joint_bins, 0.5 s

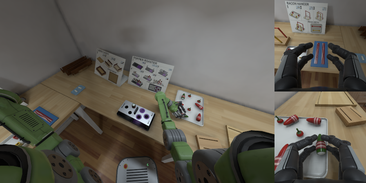R joints 1 -2 46 45 72 138 -40, 441 -398 45, -33 -78 -53, -92 39 0, 7, tips 19 -14 144, 18 9 142, -18 24 146, -18 -21 146. L joints 51 -12 77 66 140 93 -107, 414 682 313, 35 74 -58, 91 -43 0, 40, tips 18 28 147, 18 -28 147, -18 -28 147, -18 28 147. Torso joints 758. Base. Camera 110 -3 741, 65 -3 -76, -5 -100 0

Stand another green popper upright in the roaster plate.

128 112 169 127 100 155 85 57 128 128 128 128 128 128 128 127 128 128 127 128 128 128 128 128 128 128 128 81 128 128 128 128 128 128 128 128 128 128 128 128 128 128 128 128
